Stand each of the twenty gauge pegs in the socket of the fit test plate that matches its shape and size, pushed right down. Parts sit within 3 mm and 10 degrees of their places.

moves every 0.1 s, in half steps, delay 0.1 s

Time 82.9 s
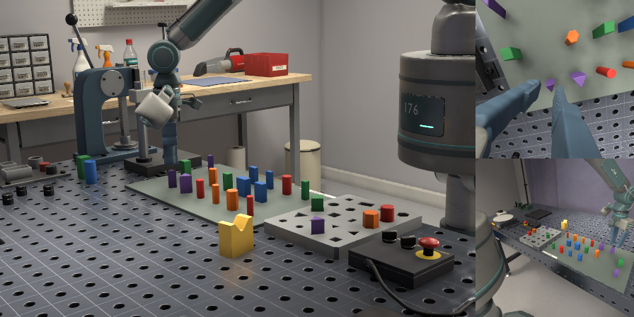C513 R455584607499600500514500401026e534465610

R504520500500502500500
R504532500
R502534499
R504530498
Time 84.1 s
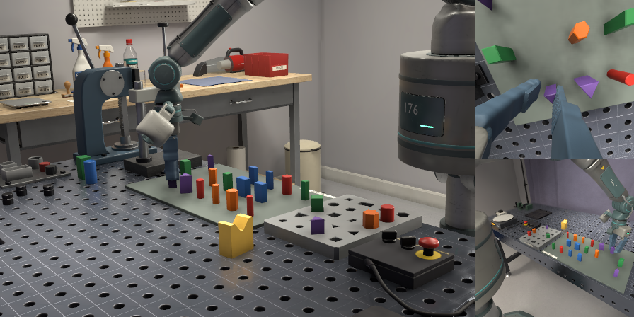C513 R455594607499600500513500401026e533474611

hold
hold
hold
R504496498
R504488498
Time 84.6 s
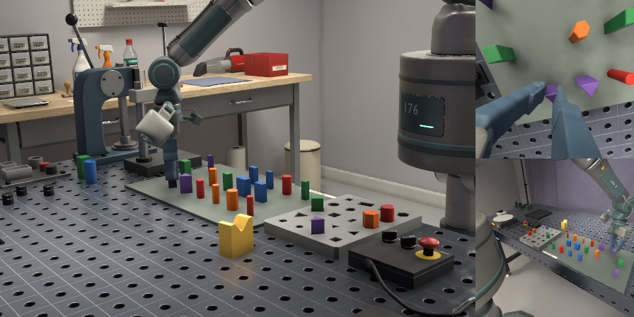C513 R455594607499600500513500401016e533474611

R504474498
R504456498
R504444500
R514434488500496500500
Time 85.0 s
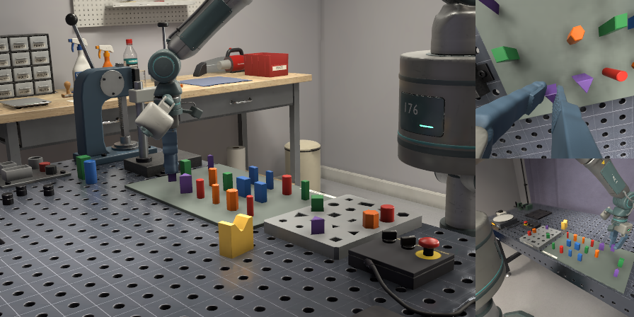C513 R455589607499600500513500401016e533470611

R534430470500490500500
R555440444500486500500
R572462428499482498500
R580482419499480498500
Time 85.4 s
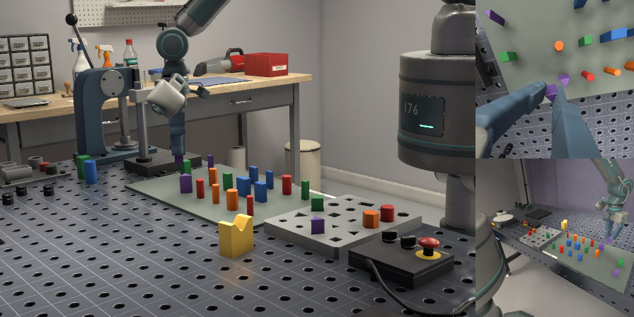C513 R464576598498600500522500403016e538451605

R581494417499480498500
R581496417499482498500
R581496417499482498500
R582496419499482498500
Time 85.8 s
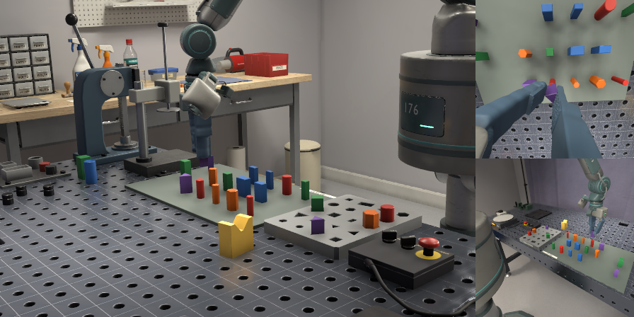C513 R478576583499600500534500406016e542443598

R582498419499482498500
R582498419497482499500
R581496417497480499500
R580496418499480498500
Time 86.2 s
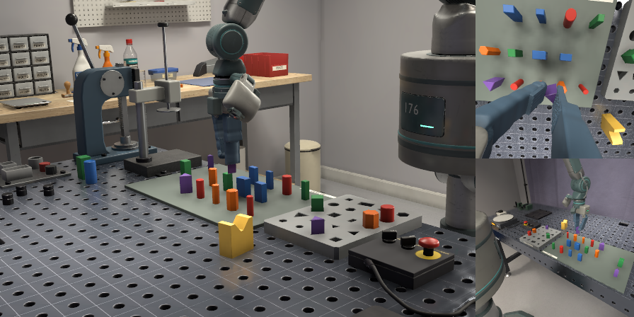C513 R494576566499600499546499411016e548436587

R580496419499482498500
R580498419499482498500
R580498419497480499500
R580498419499480498500
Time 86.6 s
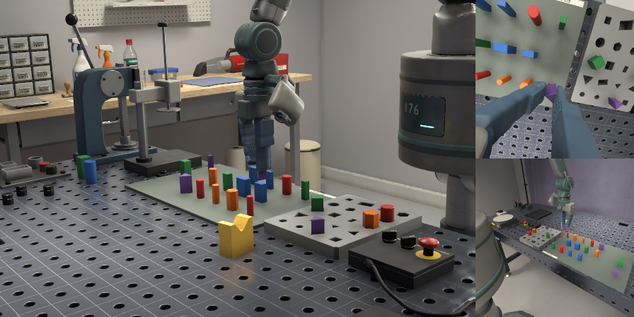C513 R510576550500600499558499418016e555432576

R580496418499482498500
R580496419499482498500
R580498419497482499500
R580498419497482499500
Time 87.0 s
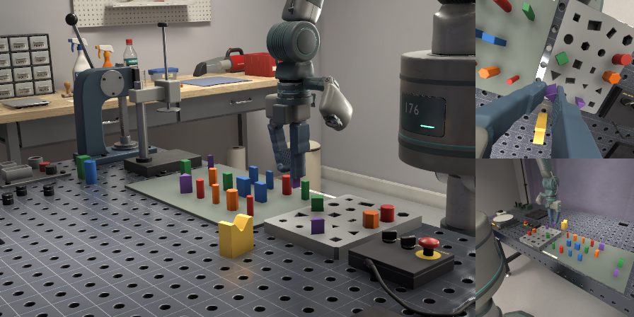C513 R526576533500600499568499427016e564430564

R579498420497480499500
R577504421499480498500
R572516426499482498500
R560532441499486498500
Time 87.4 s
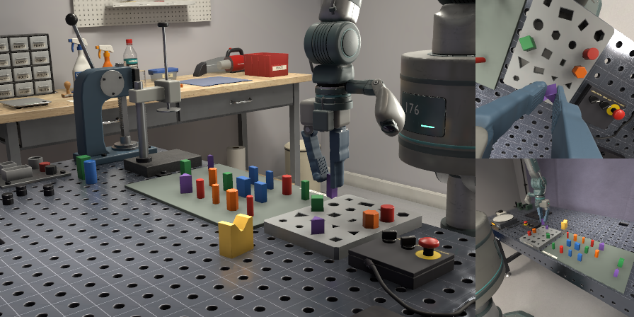C513 R542577516501600498577498437016e573429553

R538546465497490499500
R518548487
R505536497
R501520502
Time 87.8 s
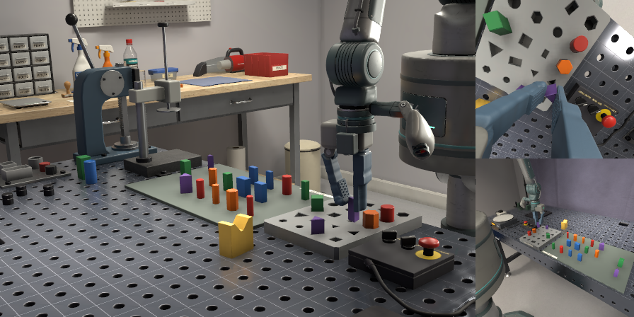C513 R549586509502600498581498441016e577436545

hold
R502500504
hold
hold
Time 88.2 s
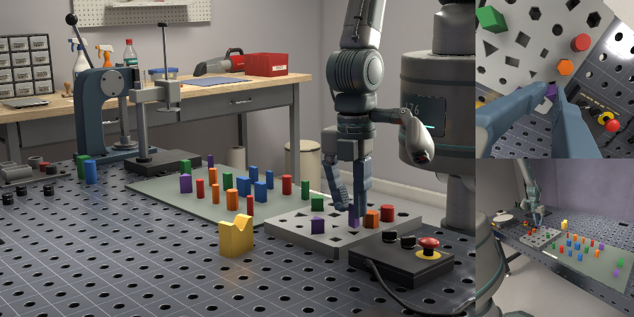C513 R549588509502600498581497441016e576439544

hold
hold
R499498503
R498498505
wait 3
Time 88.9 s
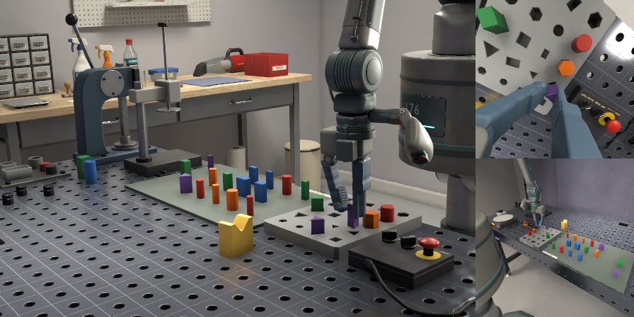C513 R549588509502600498581497441016e576439544

R502504504
R502510504
R501512502
R499512503
R501514502
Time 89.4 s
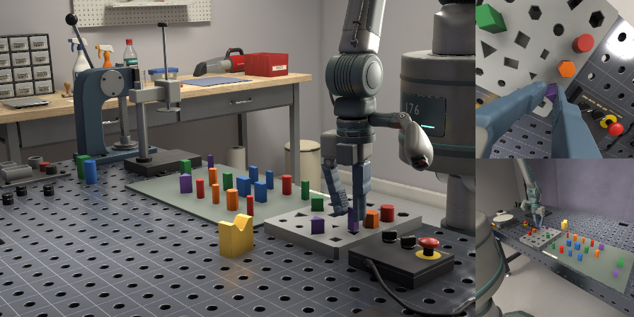C513 R549590509502600498581497441016e575440544

R502516504
R502522504
R502528504500500500500
R502530504
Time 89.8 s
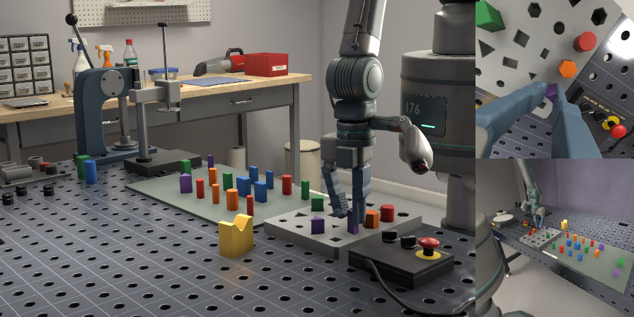C513 R549591509501600498581498441016e575442543

hold
hold
R502500504500500500510
R502500504500500500506
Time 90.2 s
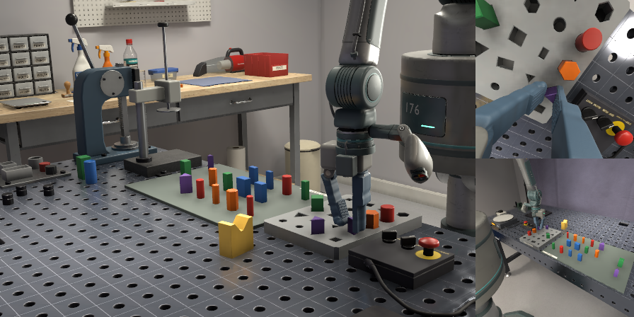C513 R549595509501600498581498441016e574444542

hold
hold
hold
R501494502
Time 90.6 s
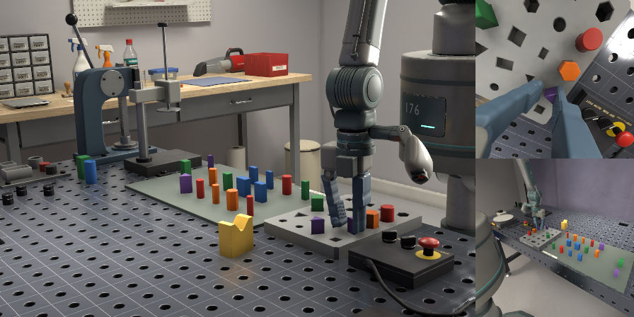C513 R549595509501600498581498441022e574445542

R503488501
R503472501
R503458501
R501440502
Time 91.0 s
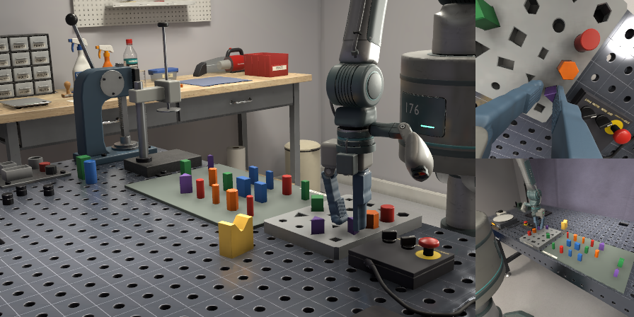C513 R549593509501600498581498441022e575443543

R496430506500500500512
R476432528500506500500
R450446552502514499500
R429468573502520499500
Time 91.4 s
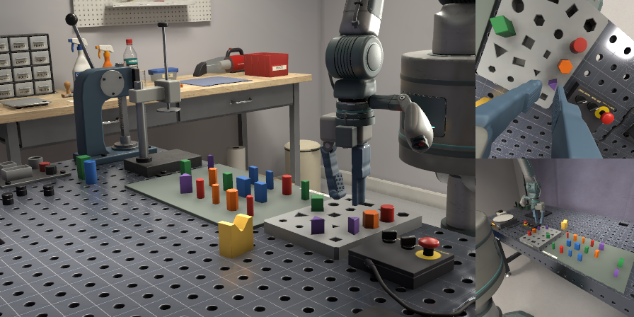C513 R548580510501600498580498440031e577433548

R422486581500522500500
R421496584500522500500
R421496584501522502500
R421496584503522501500
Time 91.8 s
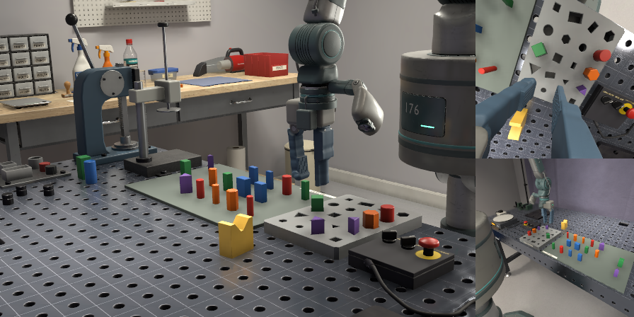C513 R532577526501600497570497429034e568430559

R421498584503522501500
R420498582501522502500
R420498582501522502500
R421498584501522502500
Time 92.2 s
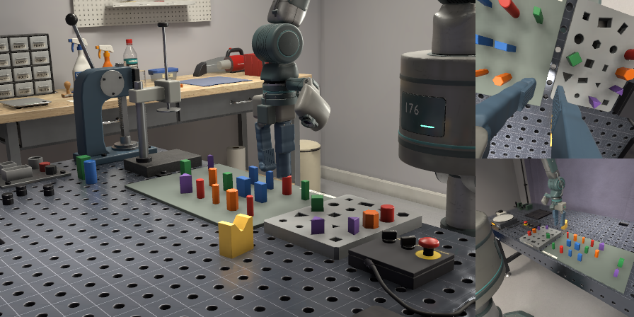C513 R516577542501600498558498419034e559431570

R420498582501520502500
R420498582501520502500
R420498582503522501500
R420498582503522501500
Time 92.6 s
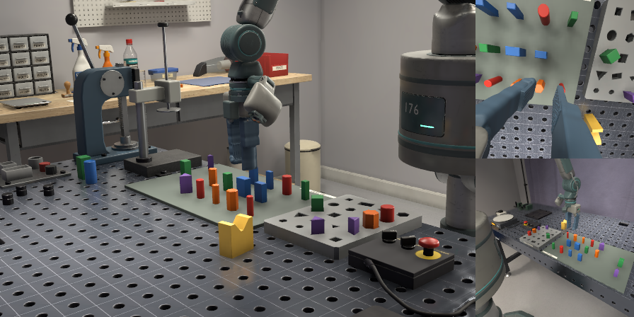C513 R499577559500600498546498411034e551435582

R422498581501522502500
R422496581501522502500
R422498581501522502500
R423502579502520504500
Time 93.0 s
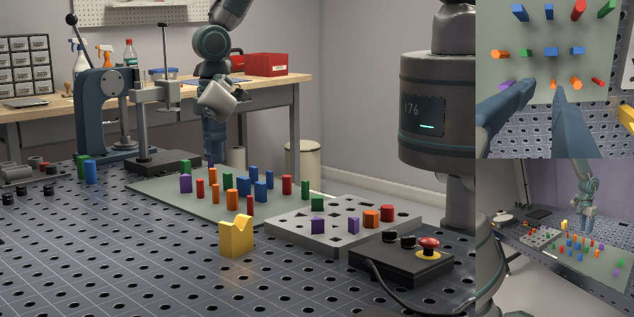C513 R483576576500600499531499405034e544441593

R428510574502520504500
R441522561503516501500
R457530544503512501500
R479532524501508502500
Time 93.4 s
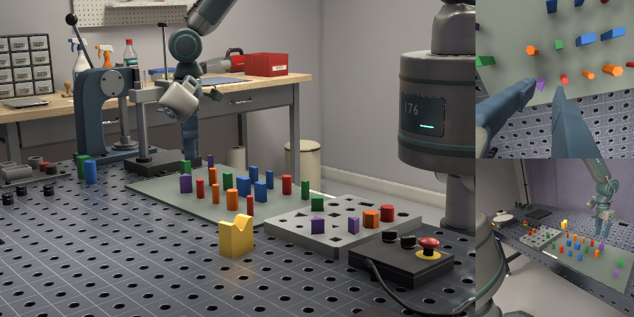C513 R468579591500600499518499402034e538451602

R492524511
R501512502
hold
hold
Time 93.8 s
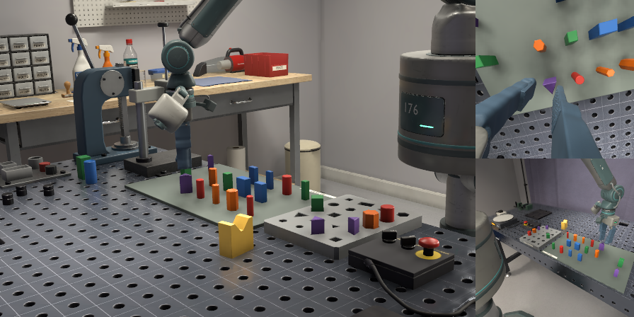C513 R464584595500600499514500401034e536457604

hold
R502498499
hold
R502502499
R504512498
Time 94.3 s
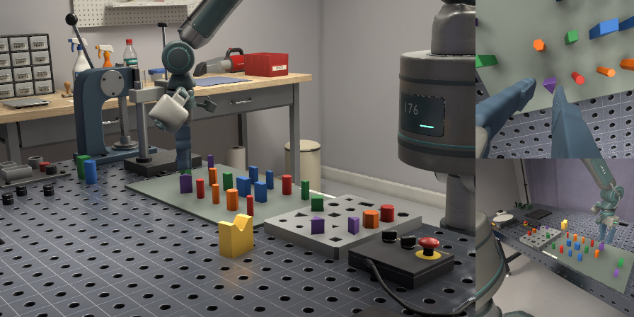C513 R464585595499600500514500401034e536457604

R504524498
R504536498
R504536498
R502526499
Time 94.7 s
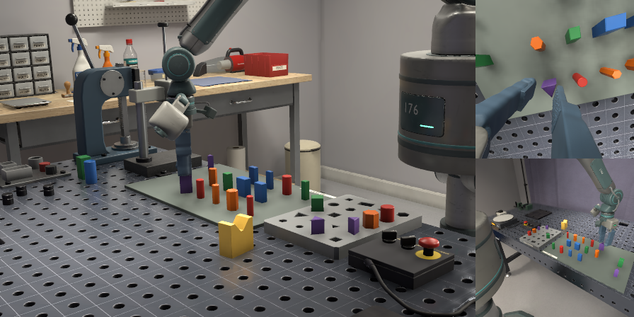C513 R464589595499600500514500401034e535461603

R503514501
R504506504
R503500505
hold
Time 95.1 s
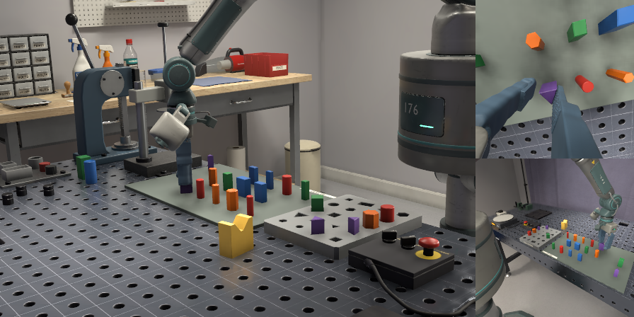C513 R464594595499600500514500401034e535465604

hold
hold
R504498498500500500466
hold
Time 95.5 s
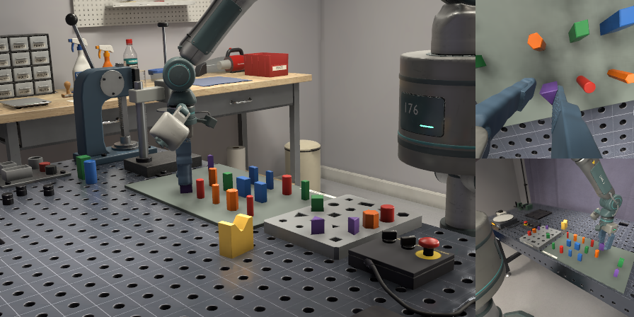C513 R464594595499600500514500401034e535465604

hold
hold
hold
hold
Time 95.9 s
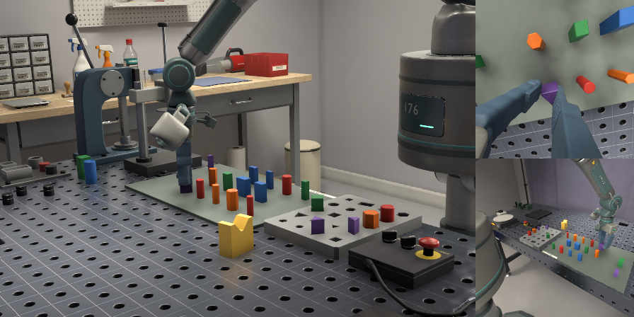C513 R464594595499600499514500401024e534465604

R503488501
R503474501
R502456499
R504442498
R514434488
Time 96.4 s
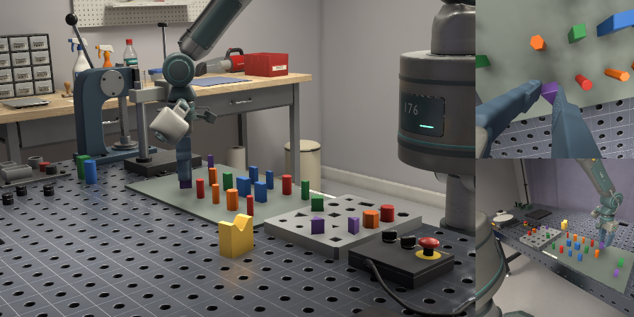C513 R464590595499600499514500401024e535462604

R532430470
R553440449
R572462433
R581484426499500498500
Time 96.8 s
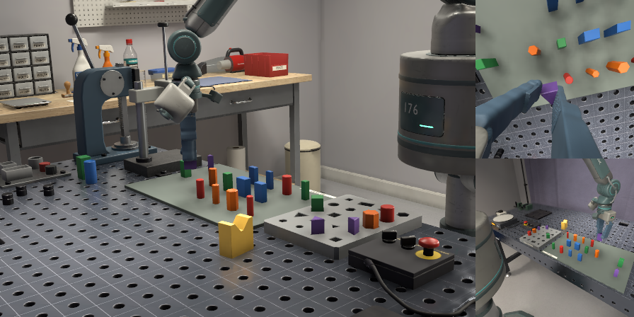C513 R469577590499600499514500401024e539448601

R582494423
R580496424
R583496425
R583496425497500499500
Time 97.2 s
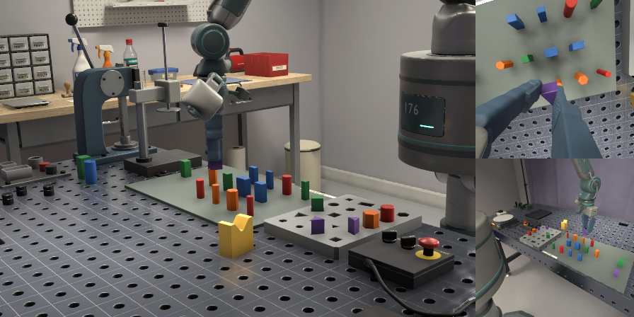C513 R485576575499600499514499401024e545439592

R582498423
R582498423
R580498424
R580496424497500499500
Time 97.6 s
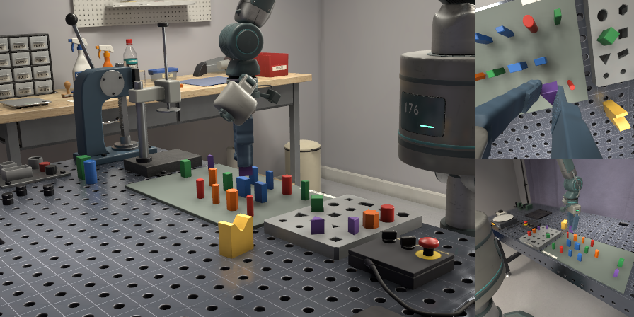C513 R501576559499600498514498401024e552433581

R581498426
R580504427
R575516431
R560532445
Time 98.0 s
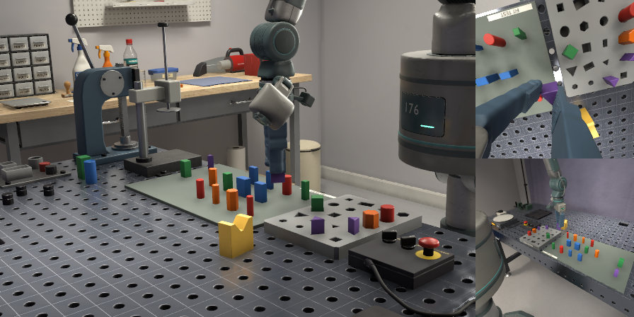C513 R518576544499600497514498401024e560430570

R538546465
R520548486
R507536496497500499500
R503520501
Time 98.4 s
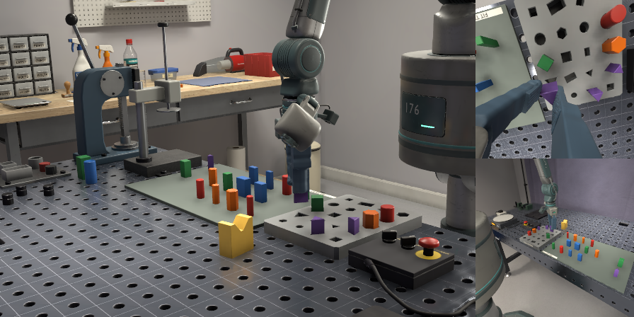C513 R526585535500600498514498401024e561435562

hold
R502500504
hold
hold
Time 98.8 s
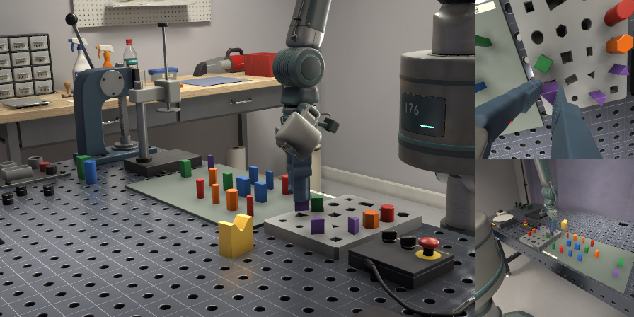C513 R527588535500600497514497401024e560438562

R501504502
R499510503501498502500
R501514502
R501512502
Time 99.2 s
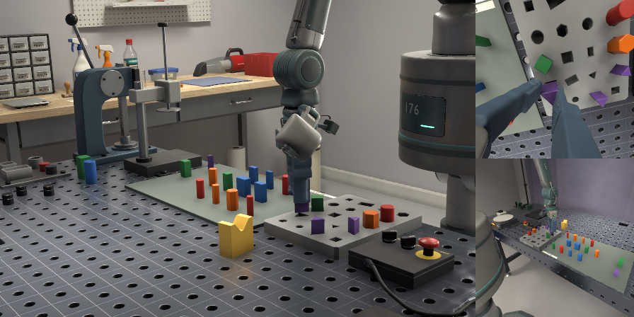C513 R526589535500600497514497401024e560439561

R501514502
R501514502
R502518504
R502516504
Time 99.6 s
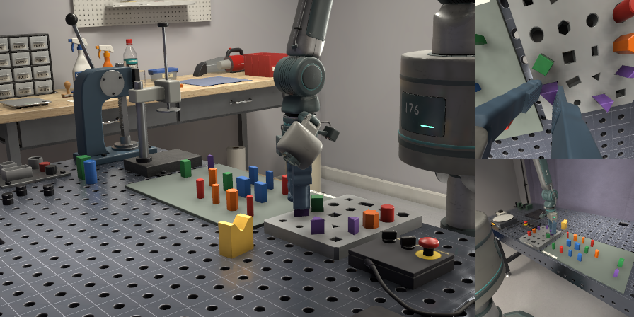C513 R526592535499600497515497401024e559441560

R502510504
hold
hold
R504502503500500500510
R504502503500500500506
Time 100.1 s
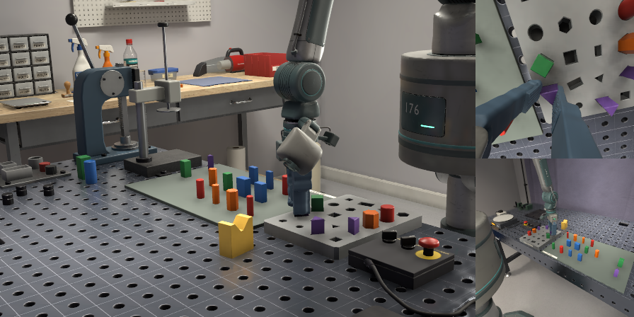C513 R526595535499600497515497401024e558443560

hold
R502500504
R501496502
R502492499
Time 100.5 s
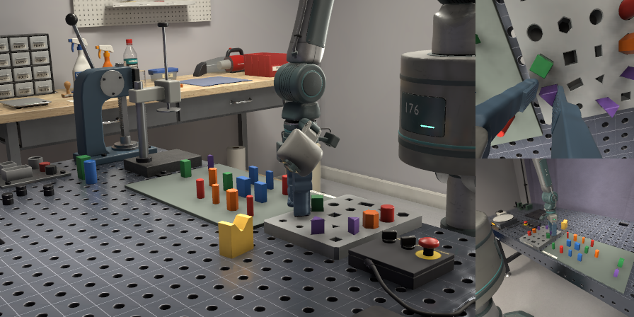C513 R526595535499600497515497401030e558444560

R501480497
R502466499
R500448500
R501434502
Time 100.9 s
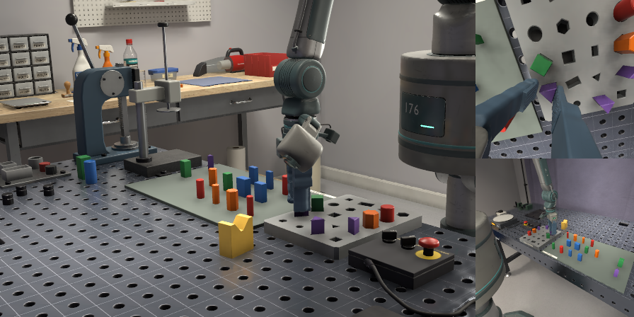C513 R527592535499600497515497401030e559441560

R484430513
R454440534502502499500
R424458554
R408478566
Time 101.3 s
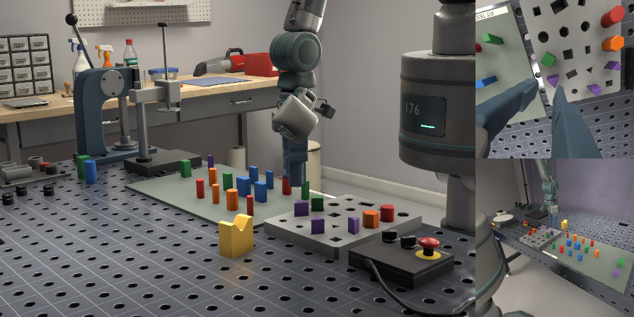C513 R523579537499600497515497401030e561432565

R404494568502500499500
R406502567503500501500
R416512560
R432524552503500501500
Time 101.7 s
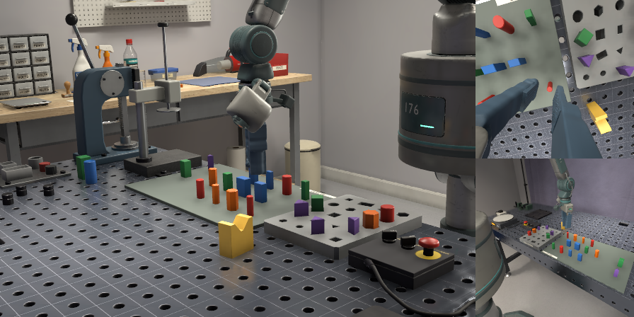C513 R503577550500600498514498401030e553435576

R453532537
R476532519
R492522506
R500510500
